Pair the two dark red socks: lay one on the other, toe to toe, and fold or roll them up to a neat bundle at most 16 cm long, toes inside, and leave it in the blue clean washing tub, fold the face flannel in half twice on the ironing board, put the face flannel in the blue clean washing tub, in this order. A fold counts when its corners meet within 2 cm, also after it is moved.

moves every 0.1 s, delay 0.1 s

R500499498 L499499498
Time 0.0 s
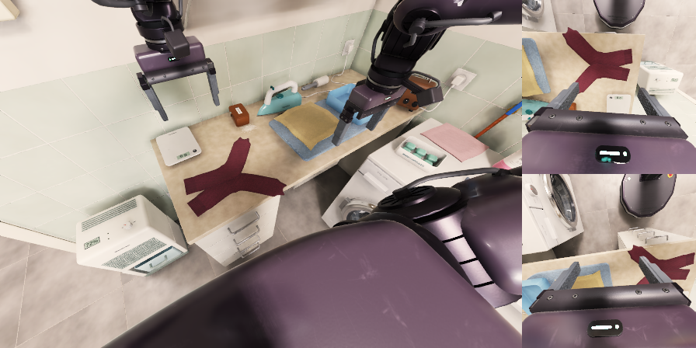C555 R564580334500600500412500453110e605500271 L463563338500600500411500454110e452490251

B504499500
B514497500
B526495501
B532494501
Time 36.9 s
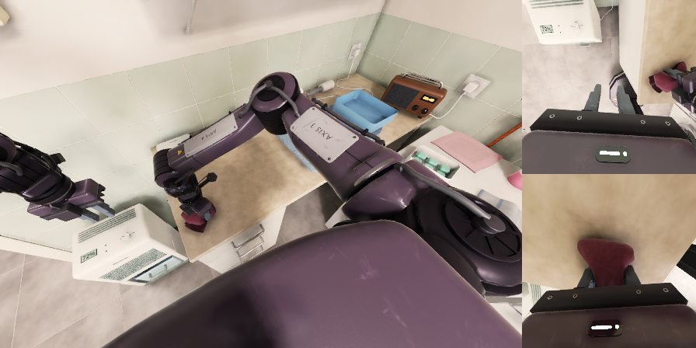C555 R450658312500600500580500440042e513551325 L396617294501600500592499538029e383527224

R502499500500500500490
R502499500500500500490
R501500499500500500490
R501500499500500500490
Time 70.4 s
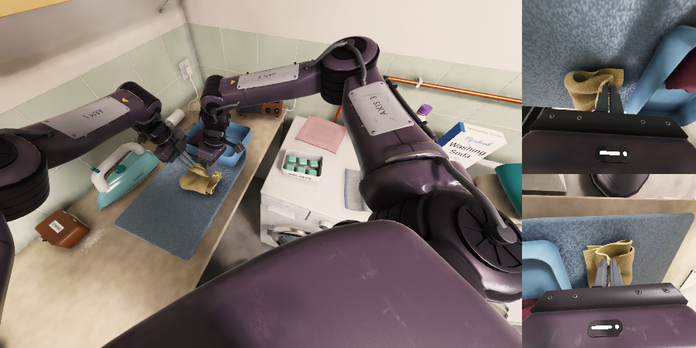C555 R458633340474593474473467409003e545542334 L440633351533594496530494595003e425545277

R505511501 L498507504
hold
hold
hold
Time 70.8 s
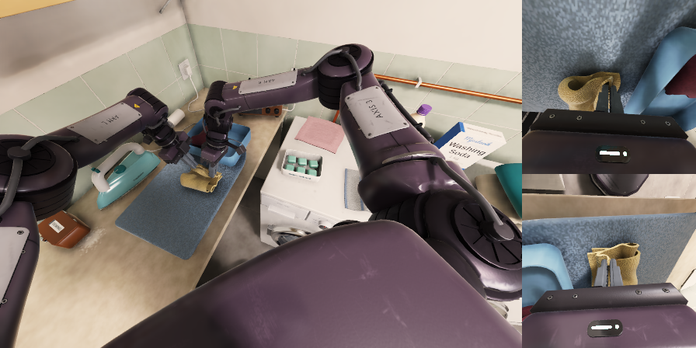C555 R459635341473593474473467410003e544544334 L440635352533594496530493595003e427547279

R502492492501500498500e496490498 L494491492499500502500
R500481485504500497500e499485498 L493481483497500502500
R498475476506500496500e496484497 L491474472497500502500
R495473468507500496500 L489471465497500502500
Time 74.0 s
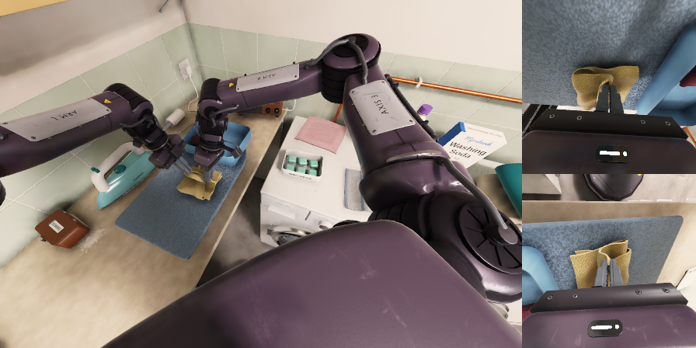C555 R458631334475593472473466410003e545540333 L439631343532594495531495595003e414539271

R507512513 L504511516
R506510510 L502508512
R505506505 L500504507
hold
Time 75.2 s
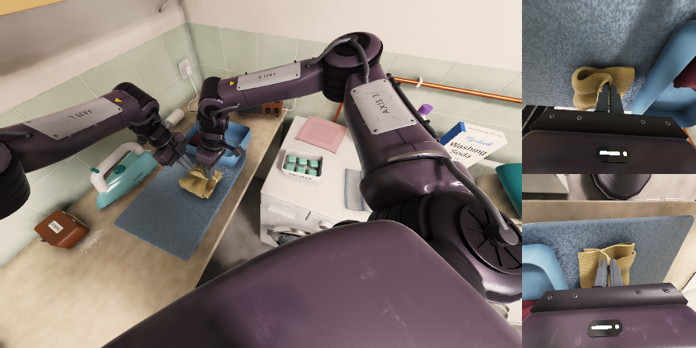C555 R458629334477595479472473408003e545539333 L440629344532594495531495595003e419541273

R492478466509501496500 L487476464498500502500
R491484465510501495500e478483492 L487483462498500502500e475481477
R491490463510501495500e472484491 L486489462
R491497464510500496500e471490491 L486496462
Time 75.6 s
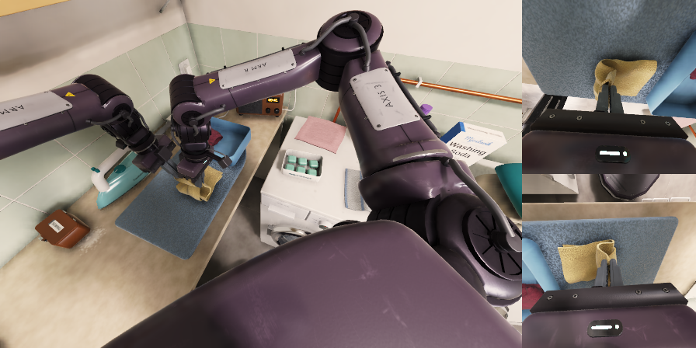C555 R453620319482598495469489405003e537530331 L434621328531595492531498595003e402531260

R492504466509500496500e468496490 L488503464501500500500
R494510468508501496500e467500489 L489510467502500500500
R494514470507501497500e467503488 L489513470502499499500
R496515474506500497500 L491513473502499500500
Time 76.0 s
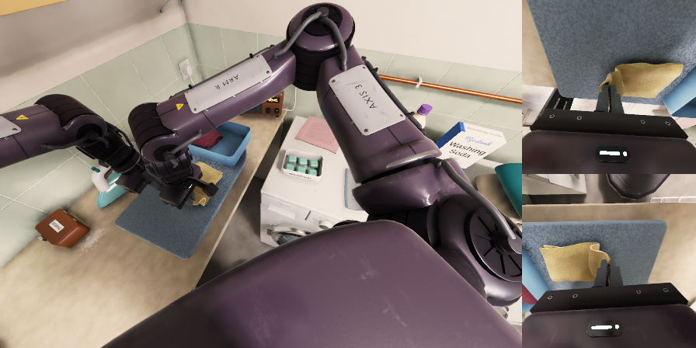C555 R449623307485599505469501405003e527529328 L430624315532595494531495595003e393532250

R498513479505500498500 L493512478502500500500
R500508486503501498500 L495507486
L498502494501500501500
L499499499
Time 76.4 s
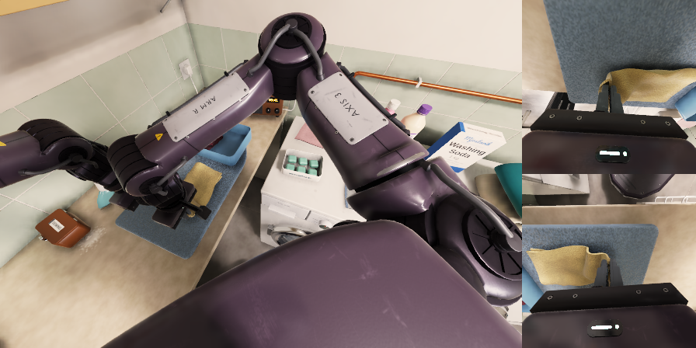C555 R447628299488599511468507405003e517531324 L428628308533594497530493595003e388535242

hold
hold
hold
R506496507498500500500 L501495508498500501500
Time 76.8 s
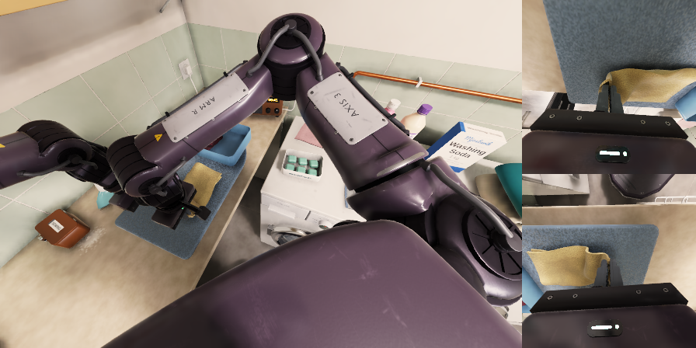C555 R447628299487599511468506405003e516531323 L428628307533594497530493595003e387535241

R509493517494499501500 L505491518496500502500
R512493525491499502500 L509490527496500503500
R514493528489499503500 L511490531496501503500
R513495529487499504500 L511493532
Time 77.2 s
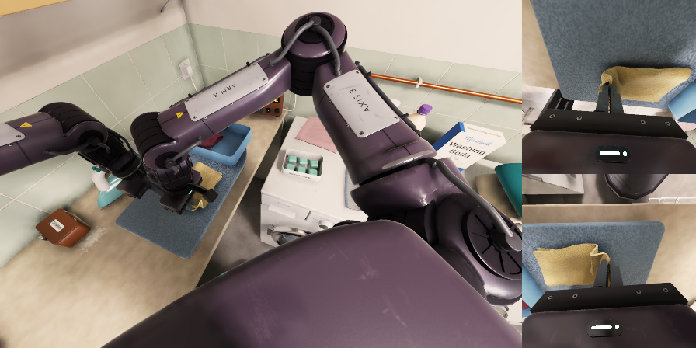C555 R450625307484599501469496405003e525532328 L431626316532595492531498595003e393533250

R512498528485499504500e533509511 L510496531499500501500
R511502526485499504500 L509501530
R510505525487499504500 L509505529502500500500
R509509524489499503500 L509508528503499500500
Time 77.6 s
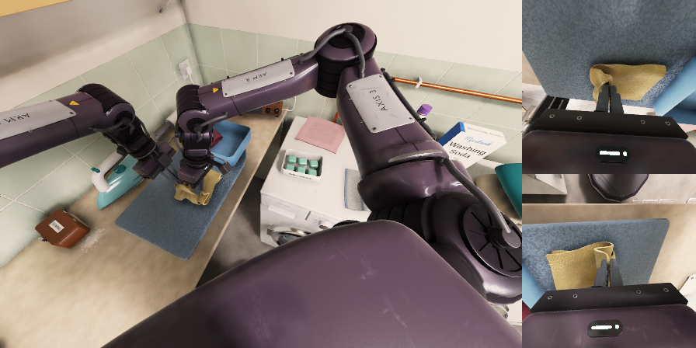C555 R454626320477595480472474408003e540536332 L435626330531594490531500595003e404534263

R508512521491499502500 L508511525503499500500
R508512518494499502500 L507512522503500500500
R506511515496499501500 L505511518503500500500
R505510511496500501500 L505510515503499500500
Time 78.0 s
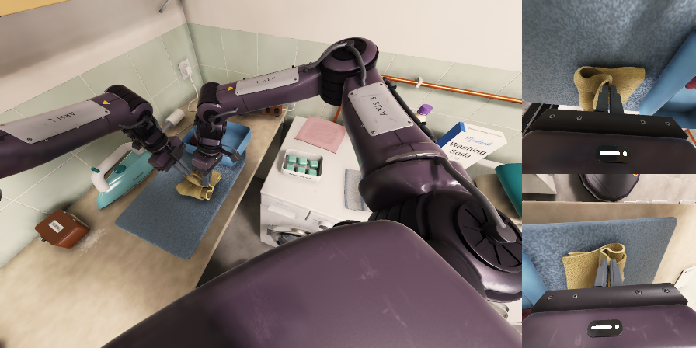C555 R456631329474592470474463411003e545541334 L439631341532595493531496595003e413540271

R505509508 L503509511503499500500
L501505505
R502501500 L500500501501500500500
R501500498499499499500 L499499499
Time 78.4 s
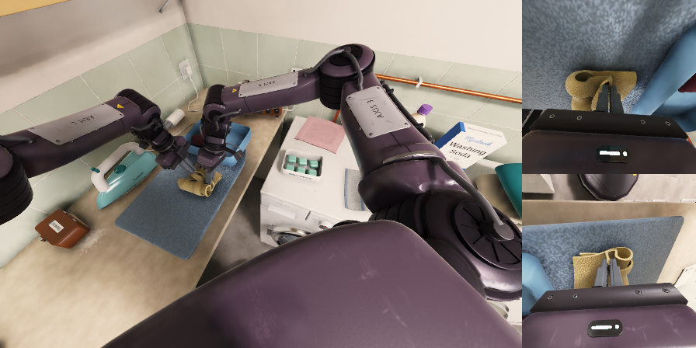C555 R457634333473591468474461412003e545544334 L440635345532595496530494595003e418544274

hold
hold
R502495497497500500500 L500496499
R501490496495500501500 L500493498
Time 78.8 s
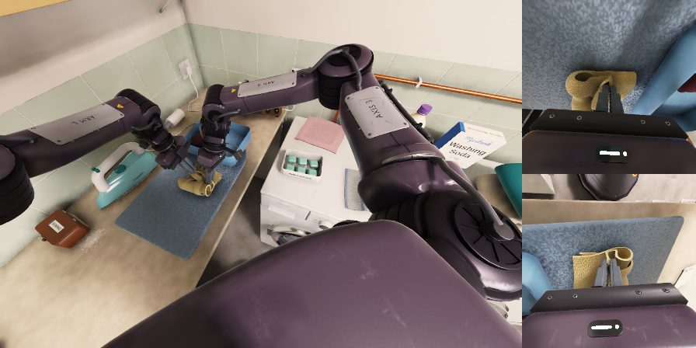C555 R457634333473590467474460412003e544544334 L440634346533594496530494595003e418544274

R501488496494499502500 L500491497500500500500
R501488496494499502500 L500492497
L499494498
L499497498500500501500
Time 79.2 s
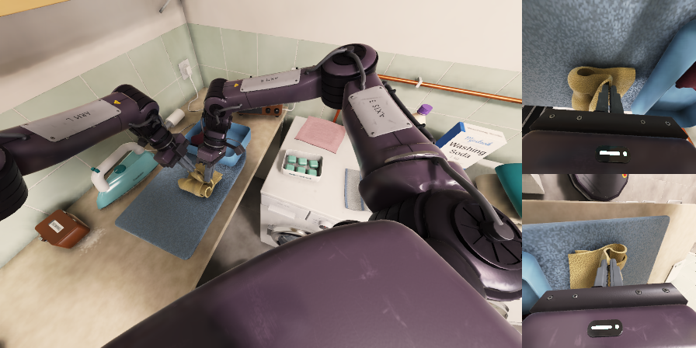C555 R457629332471587460476453415003e546543334 L441632345533594496530494595003e418542273

hold
hold
R500498494 L499498495500500500500
R499497491 L498498493
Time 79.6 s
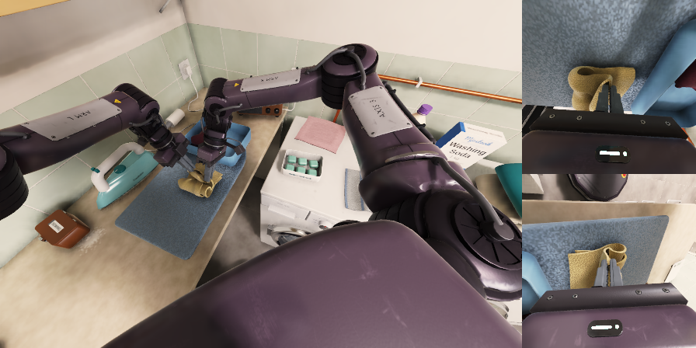C555 R457629332471587460476453415003e546543334 L441631345532595495530495595003e418542274

R498497491 L498498492500501500500
R498498491500499499500 L498498493
L499498495
R500498496
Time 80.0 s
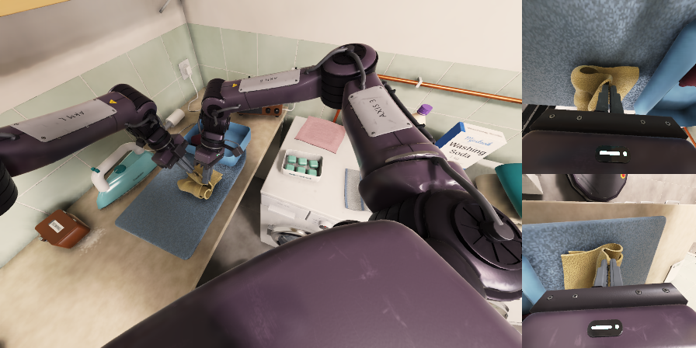C555 R456629329472587460476454415003e546543334 L440631343533594495531495595003e416541273

hold
hold
R502498500499500500522 L501498501500500500523
R503496503 L502496504
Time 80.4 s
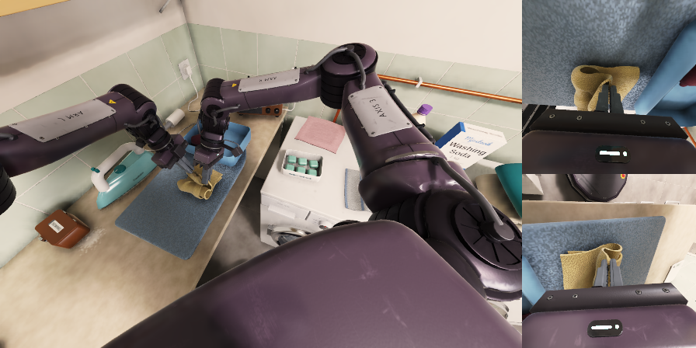C555 R456628330471587460476453415003e546543334 L440631344533594494531495595003e417541273

R504496505e496495499 L502496505
R504496505 L502495505
R503495505 L503495504
R504494505501499500500 L503494503
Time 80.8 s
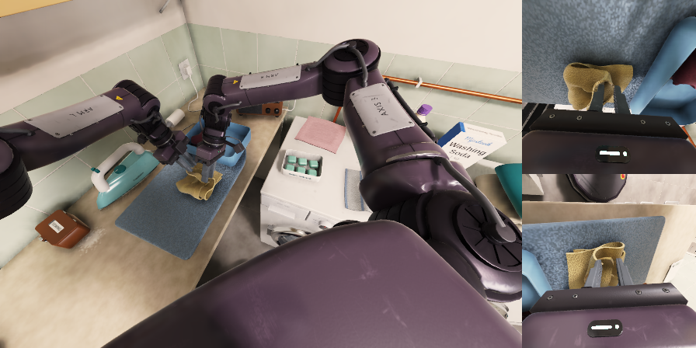C555 R457627332472587460476453415025e546542334 L441629346533594494531495595024e420541274

R504487503502497499500 L502487501
R507482499505494498500 L501480498
R515491497515485496500 L500484495
R523503497524477494500 L499492493499501501500
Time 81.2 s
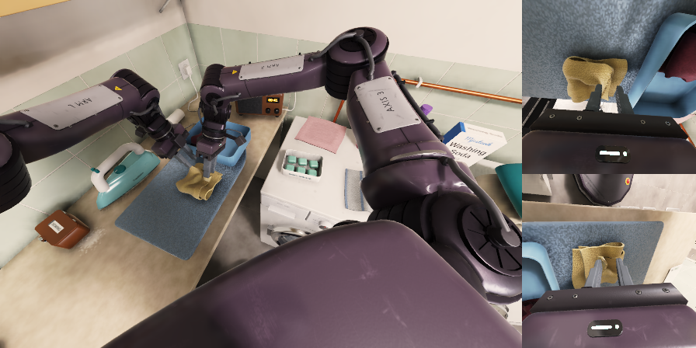C555 R462622333479592467486464408025e546535332 L442623347532594494531495595026e421538274

R526509497528473495500e496473492 L498497493499502501500
R527510499529472498500 L499500494
R526510500529472502500 L500500494499501501500
R524509499529472506500 L500500494499502501500
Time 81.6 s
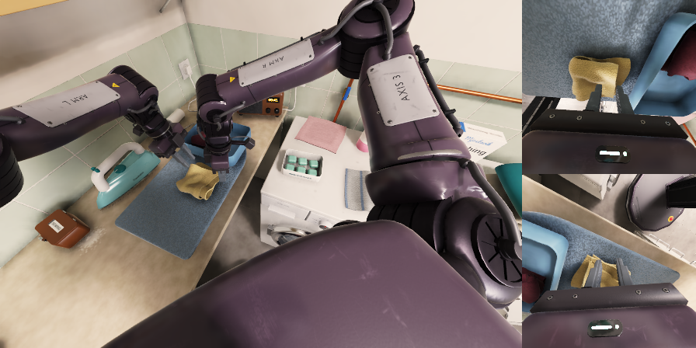C555 R472626333489599499521502402025e547526330 L441622346531595493533496594026e422537275

R522508498528472509500e532504501 L500500494499502501500
R520507497526472512500e546521503 L499500494
R516506497521476513500e555532501 L499500495499501500500
R513505497517481512500 L499500496499501500500
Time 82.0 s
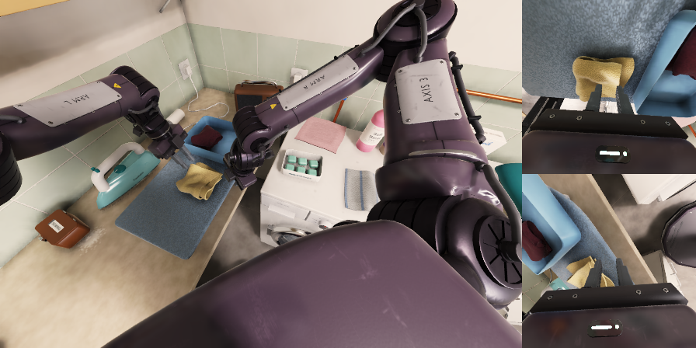C555 R481630332468590530555543428025e562528330 L441622344530595491535498594026e422536275

R512504496515482512500 L500500496500501501500
R510503495513482513500 L500500495500501501500
R509501495512483513500 L499499495
R510501495511484513500e551532466 L499499495499501500500
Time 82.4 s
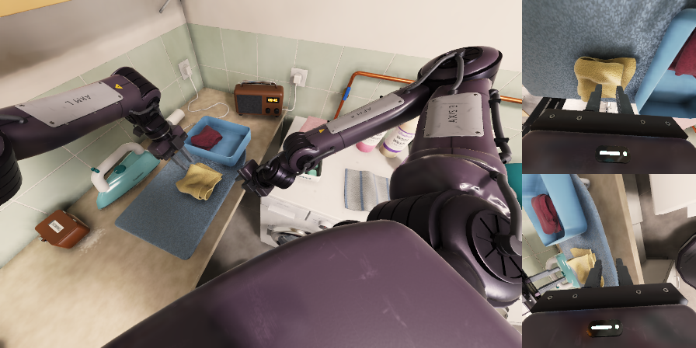C555 R486632331443574535560567456025e589541324 L440623343529595489537499593026e422536275

R508501495509486513500e540528467 L498500496e507505504
R507501496508488511500e527519474 L499500497500501500500e504500502
R504500498505492507500 L499500497
hold
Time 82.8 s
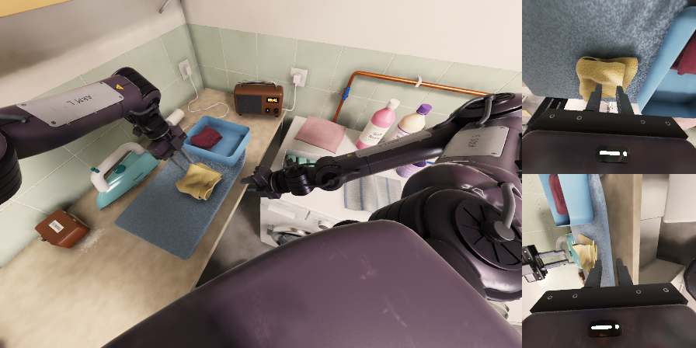C555 R490633330425559531554581476025e607552310 L440623343529595488538500592026e422536275

R499499499
hold
R500499499501500500500
hold
